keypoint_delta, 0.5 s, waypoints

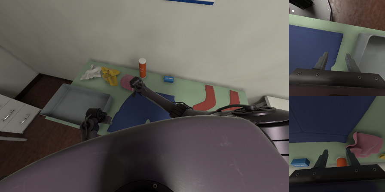R -44 733 474, 8 92 39, -98 1 18, 50. L -281 735 164, 0 100 0, -98 0 18, 50. Base. Head -15 62. Camera 857, 0 88 47, 100 0 0

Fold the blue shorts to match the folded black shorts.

R473518516509493509511493519 L497511474502500506500500496 B500500500 E501500
